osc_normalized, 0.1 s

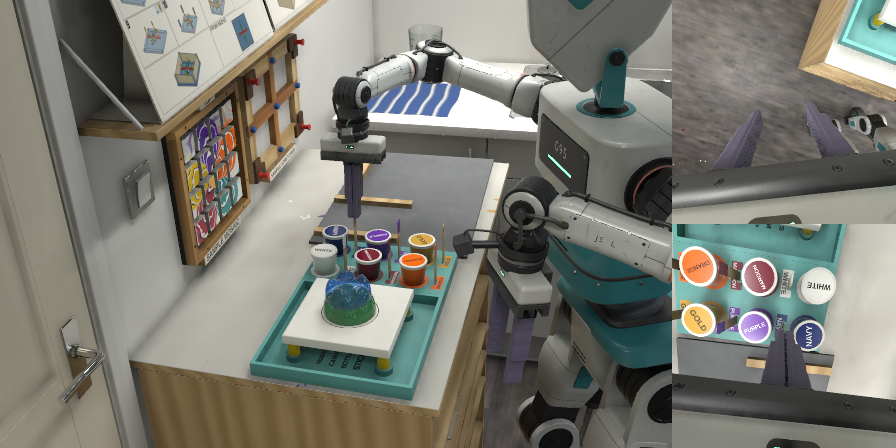R 490 -248 131, 5 9 -100, 89 -46 0, 1. L 383 359 177, 10 0 -100, 0 -100 0, 64. Base. Camera 758 1278 953, -13 -87 -48, -98 18 -6

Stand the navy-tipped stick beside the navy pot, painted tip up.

[0.000, 0.000, 0.000, 0.000, 0.000, 0.000, 1.00, 0.000, 0.000, 0.000, 0.000, 0.000, 0.000, 0.00, 0.000, 0.000, 0.000]
